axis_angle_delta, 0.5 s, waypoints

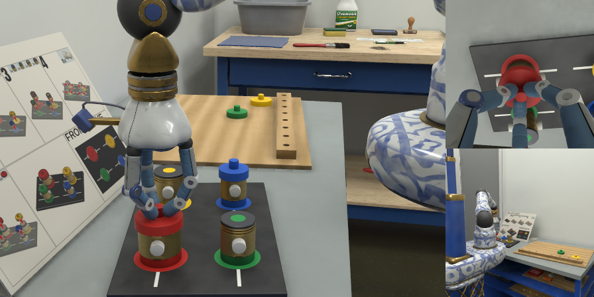R 516 370 89, 0 0 -100, -40 -92 0, 10, tips 0 -11 146, 13 7 145, -11 7 146. Base. Camera 313 980 399, 18 -92 -34, -98 -19 0

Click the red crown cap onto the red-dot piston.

position: 0.1 0.1 -0.3; rotation: 0.71 -0.70 0.03 0.3; gripper: 0.0; thumb: 0.0 1.0 -0.5; index: -1.4 -0.7 -0.8; middle: 1.4 -0.9 -0.8
base: 0.0 0.0 0.0
